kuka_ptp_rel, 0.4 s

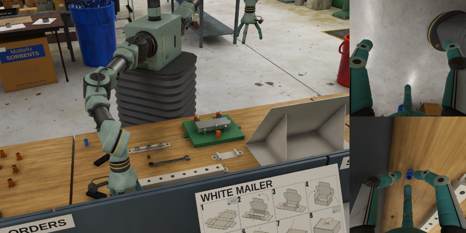R joints 79 84 -92 49 -108 83 6, 336 -794 50, 11 -13 -99, -41 90 -16, 30, tips 0 -23 147, 20 11 147, -20 12 147. L joints -10 121 5 106 -89 91 -100, 375 475 235, 0 0 -100, 0 -100 0, 142, tips 0 82 147, 71 -41 147, -71 -41 147. Torso joints 371. Base. Camera 780 -1321 788, -39 76 -52, 90 43 -3

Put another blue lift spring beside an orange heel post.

R: PTP_REL {A1 -2.79, A2 -0.72, A3 -0.42, A4 -1.02, A5 3.31, A6 -3.16, A7 0.50}
R: GRIP(30.6)
